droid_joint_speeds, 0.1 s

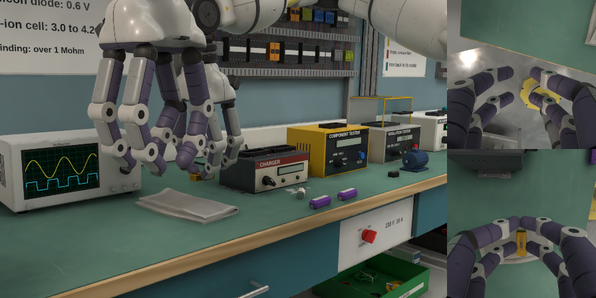R joints -52 131 48 107 -68 79 90, 623 -443 893, -9 -7 -99, -71 70 2, 0, tips 29 -13 231, 29 8 230, -29 20 234, -29 -21 234. L joints 98 5 -80 80 -84 101 -45, 671 -73 987, 0 0 -100, -52 -86 0, 31, tips 29 28 235, 29 -28 235, -29 -28 235, -29 28 235. Torso joints 536. Camera 535 566 1103, 6 -98 -16, -100 -6 1

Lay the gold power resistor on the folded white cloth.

[-0.24, 0.14, 0.06, -0.39, -0.07, -0.07, -0.71, 0.95, 0.000, -0.034, 0.006, 0.000, 0.045, 0.016, 0.000, 0.031, 0.011, 0.000, -0.043, 0.014, 0.00, 0.00, 0.00, 0.02, 0.00, 0.00, 0.02, 0.84, 0.000, 0.000, 0.000, 0.000, 0.000, 0.000, 0.000, 0.000, 0.000, 0.000, 0.000, 0.000, 0.006]
